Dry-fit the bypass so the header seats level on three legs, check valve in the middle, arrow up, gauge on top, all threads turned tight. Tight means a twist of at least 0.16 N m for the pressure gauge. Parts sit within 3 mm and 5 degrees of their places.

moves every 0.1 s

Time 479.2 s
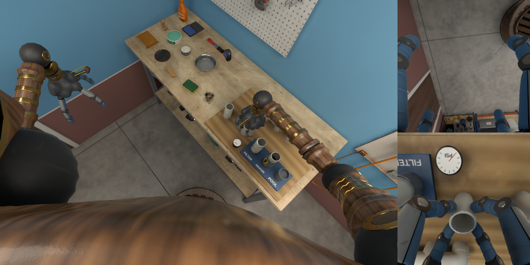C567 R572748365500600500510500600042t500468678i530500678m499530678r468499678e615653273 L361697376500600500598500480195t500610679i610500679m500390679r390500679e366640272

R501472499e510493503
R500459498t500511495e512492502
R500451498e513491503
R501447498e513489506
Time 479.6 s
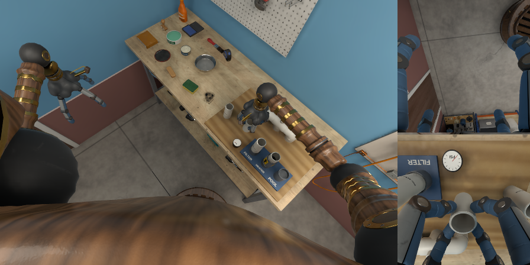C567 R572732365501600501510499600042t500469678i530500679m500530679r468500678e621650273 L361697376500600500598500480195t500610679i610500679m500390679r390500679e366640272

R502445497e512488507
R503445495e512488506
R509452484e515491495
R517461472e518495482
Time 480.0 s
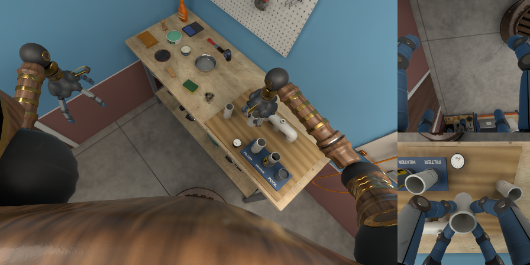C568 R573709362501600501510499600042t500469678i530500679m500530679r468500678e627646272 L361697376500600500598500480195t500610679i610500679m500390679r390500679e366640272

R524475461e519498468
R528487454
R529494451
R529497451
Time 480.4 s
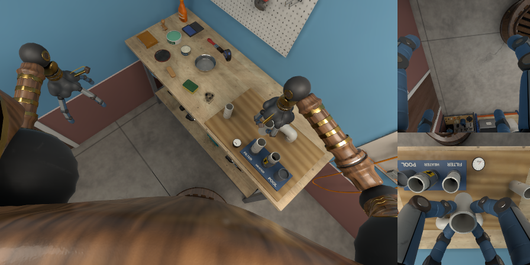C567 R584701344500600501510498600042t500469678i530500679m500530679r468500678e635646253 L361696376500600500598500480195t500610679i610500679m500390679r390500679e366640272

R529498451
R530498452e518487450
R529497452
R529497451
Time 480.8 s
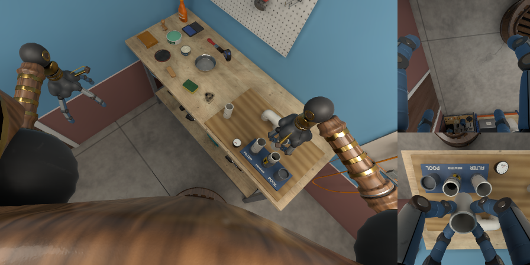C567 R596700323501600501510499600042t500469678i530500679m500530679r468500678e642641229 L361697376500600500598500480195t500610679i610500679m500390679r390500679e366640273

R530499451
R530502452
R526514457e518465459
R521528464e529453477
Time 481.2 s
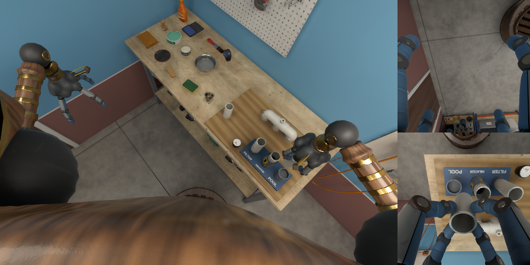C567 R608703304501600501510499600042t500469678i530500679m500530679r468500678e648629207 L361697377500600500598500480195t500610679i610500679m500390679r390500679e366640274

R513538478e531457501
R506541491e527468520
R502533497e520478525
R501520498e514484520
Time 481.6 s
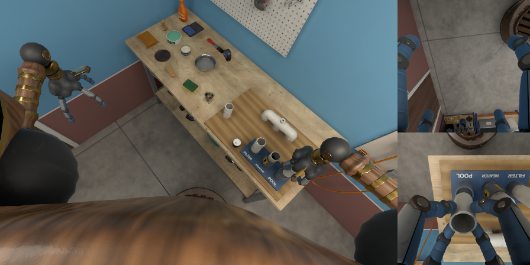C567 R612719298501600500510500600042t500469678i530500679m500530679r468500678e659614212 L361697377500600500598500480195t500610679i610500679m500390679r390500679e366640274

R500508498e508490511
hold
R499499498
hold
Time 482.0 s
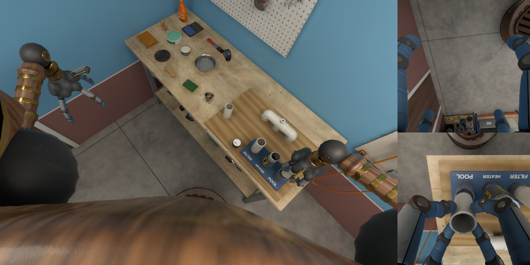C567 R612721297500600500510500600042t500469678i530500679m500530679r468500678e661612214 L360697376500600500598500480195t500610679i610500679m500390679r390500679e366640273

hold
hold
hold
R500499500
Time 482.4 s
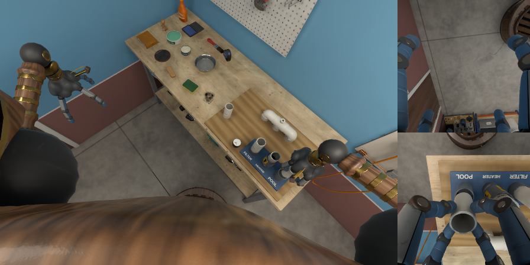C567 R612722298500600500510500600042t500469678i530500679m500530679r468500678e661612214 L361697377500600500598500480195t500610679i610500679m500390679r390500679e366640273

R500499500
hold
hold
hold
R499505499t500513494i481500491m501481491r519500491
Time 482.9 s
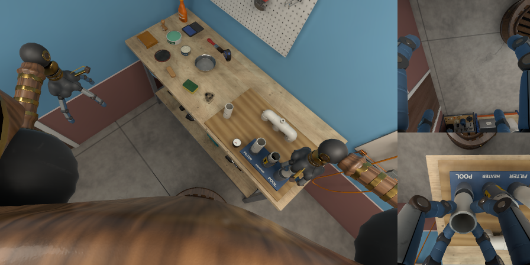C567 R612721298500600500510500600042t500469678i530500679m500530679r468500678e661612215 L361697377500600500598500480195t500610679i610500679m500390679r390500679e366640273

R499511499t500514493i479500489m501479490r520500490
R499513499
R500512499
R500512498
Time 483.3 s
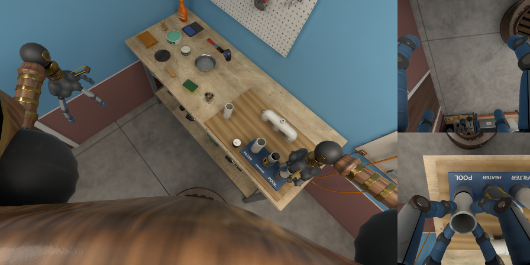C567 R611727298500600500510500600041t500469678i530500678m500530679r468500678e659615215 L361697377500600500598500480195t500610679i610500679m500390679r390500679e366640273

R500512498
R500513499
R500515499
R500516498
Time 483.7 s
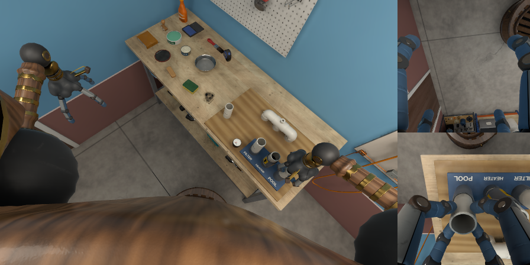C567 R612730299501600500510500600041t500469678i529500678m499530678r468499678e659617216 L361697377500600500598500480195t500610679i610500679m500390679r390500679e366640274

R501515499
R501511499
Ri479500490m501478490
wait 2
R501505498t500507497i489500495m501489495r511500496
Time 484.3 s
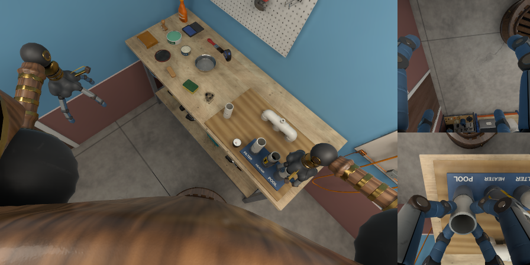C567 R612733299501600500510500600041t500469677i529500678m499530678r468499677e658618217 L361697377500600500598500480195t500610679i610500679m500390679r390500679e366640274

R501501498t500501500i499500500m500499500r501500500
R500501498t500499500i501500500m500501500r499500500
Rt500499500i501500500m500501500r499500500
Rt500498500i501500500m500502500r498500500
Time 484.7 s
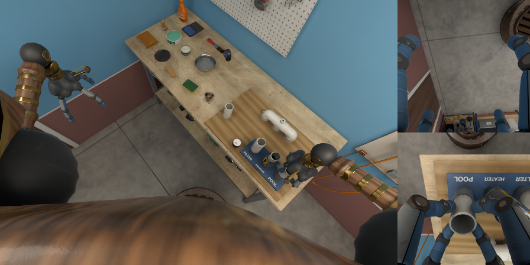C567 R611732298500600500510500600045t500467678i531500678m499532679r466499678e658618216 L361697377500600500598500480195t500610679i610500679m500390679r390500679e366640273

R500499498t500501500i499500500m500499500r501500500
R500493499t500495500i506500500m500506500r495500500
R501485500t500488500i514500500m501515499r489500500
R502473504t500482500i519500500m501520499r482501500
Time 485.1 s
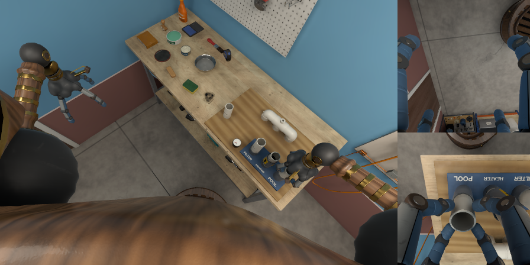C567 R611729298500600500510500600057t500461678i537500678m499538678r461499678e659616216 L361696377500600500598500480195t500610679i610500679m500390679r390500679e366640273

R502466511t500481501i520500501m501520501r480501501
R504471526t500482501i519500501m500518501r481501501
R507483542500499500500t500487500i515500500m500514500r486500500
R508497550i510500500r492500500
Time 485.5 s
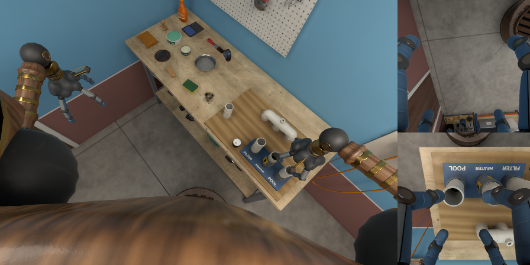C567 R613718307501600500510500600099t500440679i558500679m500559679r441500679e662613225 L361696377500600500598500480195t500610679i610500679m500390679r390500679e366640274

R508506552t500497500m500504500
R508509551e496508546
R508509550e495506546
R508509550
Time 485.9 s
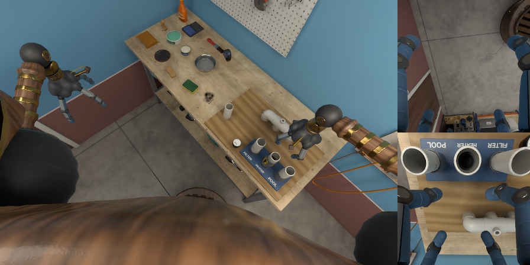C567 R617721332500600499509501600110t500435679i564500679m500565679r436500679e660616244 L360697376500600500598500480195t500610679i610500679m500390679r390500679e366640273

R508509550501499500500
R509509551
R509509551e486503546
R508513550e483503546
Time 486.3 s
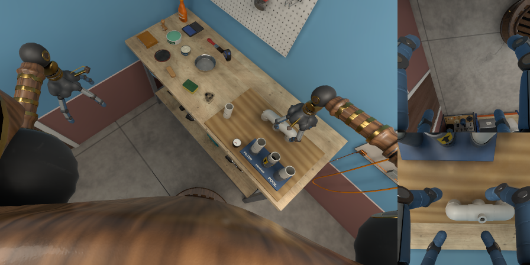C567 R620725356500600499508501600110t500435679i564500679m500565679r436500679e655619264 L360696376500600500598500480195t500610679i610500679m500390679r390500679e366640273

R508518547e480505544
R506526536e478509536
R505531524
R503526511
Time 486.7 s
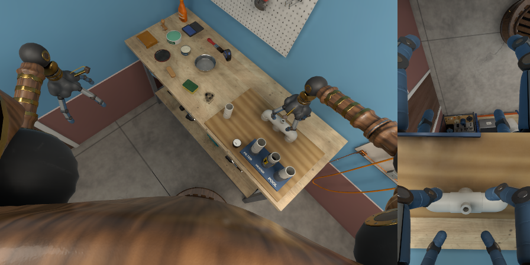C568 R623736372499600499508501600110t500435679i565500679m500565679r436500679e645623280 L360697376500600500598500480195t500610679i610500679m500390679r390500679e366640272

R503517503
R502508498
R501503498
hold
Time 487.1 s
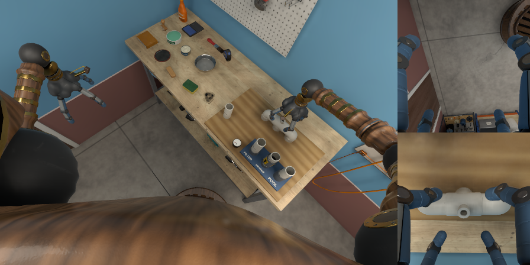C567 R623741373500600500508500600110t500435679i565500679m500565679r436500679e643625281 L360696376500600500598500480195t500610679i610500679m500390679r390500679e366640272

R501500499
hold
hold
R501499498
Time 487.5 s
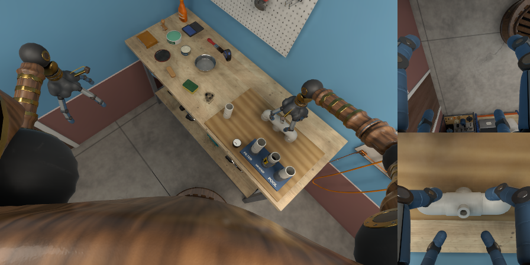C568 R623741373500600500508500600110t500435679i565500679m500565679r436500679e643625281 L360697376500600500598500480195t500610679i610500679m500390679r390500679e366640272

R501499497
hold
R501499498
hold
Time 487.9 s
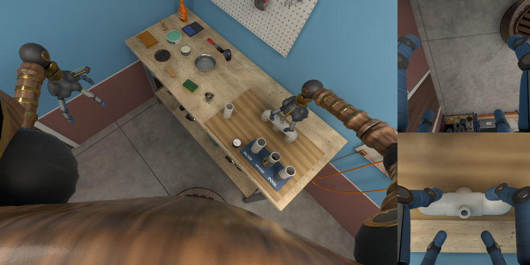C567 R623741373500600500508500600110t500435679i565500679m500565679r436500679e643625281 L360696376500600500598500480195t500610679i610500679m500390679r390500679e366640272

hold
R501506499t500505500i495500500m500495500r505500500
R500515500
R500525500t500505500i495500500m500495500r505500500
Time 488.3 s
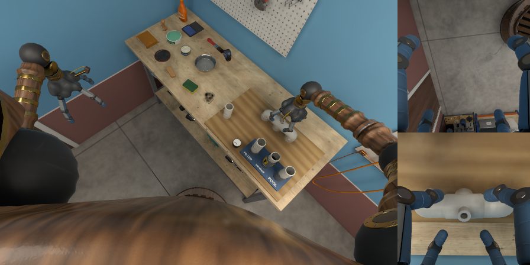C567 R623746374500600500508500600102t500440679i561500679m500561679r440500679e641626282 L360696376500600500598500480195t500610679i610500679m500390679r390500679e366640272

R500532499t500505500i495500500m500495500r505500500e482512512
R500528498t500505500i495500500m500495500r505500500e485509510
R500518498t500505500i495500500m500495500r505500500
R500508498t500505500i495500500m500495500r505500500
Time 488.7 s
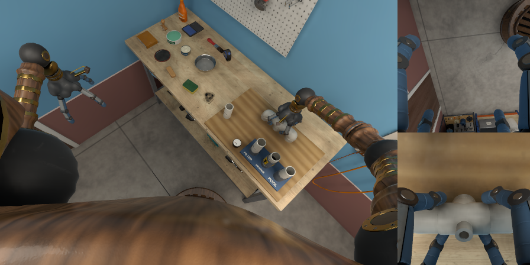C568 R623756373500600500508500600090t500446679i555500679m500555679r445500679e636631285 L361697376500600500598500480195t500610679i610500679m500390679r390500679e366640272

Rt500505500i495500500m500495500r505500500
R501499499t500505500i495500500m500495500r505500500
Rt500501500i494500500m500499500r500500499
Rt500503499i495500499m500495499r505500499
Rt500508497i489500496m501488496r513499496
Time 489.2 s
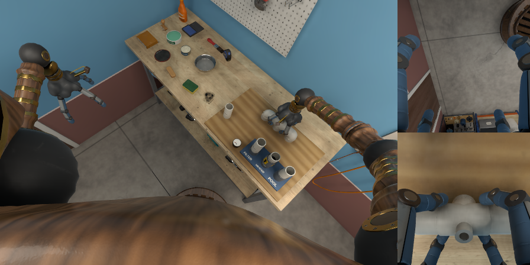C567 R623756374500600500508500600084t500449679i551500679m499553679r447500679e635631285 L360696376500600500598500480195t500610679i610500679m500390679r390500679e366640272

Rt500513496i483501494m501481494r520499494
hold
R501497498
R501492498m503485496r517496496
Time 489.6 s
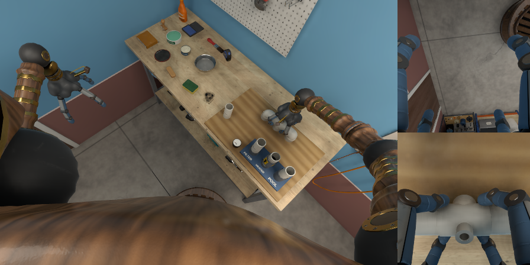C568 R623757373500600500508500600078t500451678i549498678m498549678r450502678e635631285 L360696376500600500598500480195t500610679i610500679m500390679r390500679e366640272

R501485498i485504496
R500474498i484504495m503486496r516495495
R499462496
R496455489e522482487
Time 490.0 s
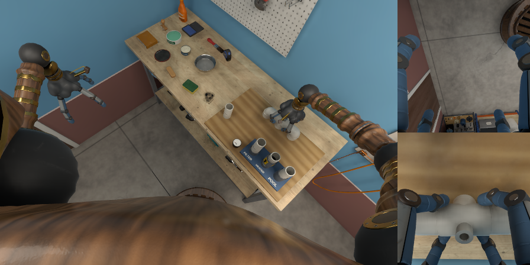C568 R623746373501600500508500600078t500451678i549498678m498549678r450502678e641627281 L360697376500600500598500480195t500610679i610500679m500390679r390500679e366640272

R492455481i485505496m504486496r516493495e524481482
R488460471e522486476
R484467463e519491472
R482472459e516493471
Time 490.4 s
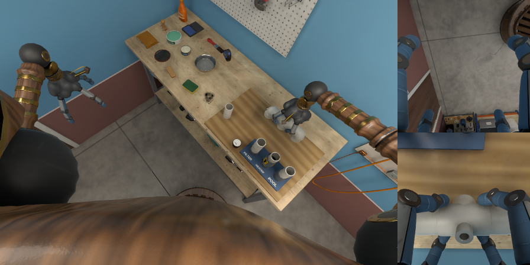C568 R618729362501600501508499600078t500451678i549498678m498549678r450502678e651621269 L360697376500600500598500480195t500610679i610500679m500390679r390500679e366640272

R481475457i485506495m505486496r516492495e514494471
R481476457e512494472
R481477458e510494473
R481477458499501501500e509494474
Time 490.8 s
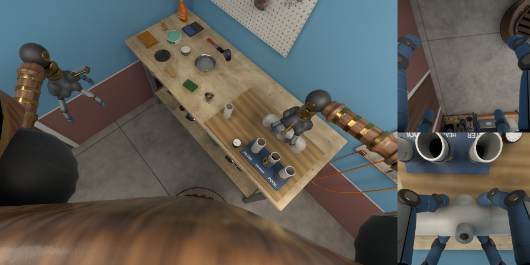C567 R610718344501600501508499600078t500451678i549499678m498549678r450502678e657618255 L360697376500600500598500480195t500610679i610500679m500390679r390500679e366640273

R481477457i485507495m506486496r516491495e508494474
R481476457e507493475
R481478457e506494476
R482487459e503497479
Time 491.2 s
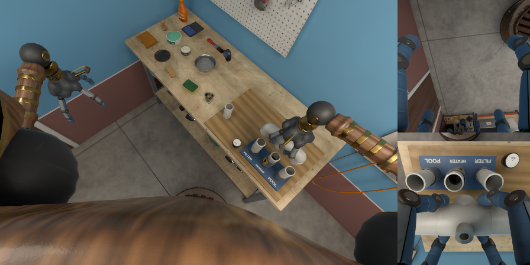C567 R601709326500600501509499600078t500451678i549499678m498549678r450501678e661615242 L360697376500600500598500480195t500610679i610500679m500390679r390500679e366640273

R485496465m507486496r516490495
R491504478
R496509490
R499507497
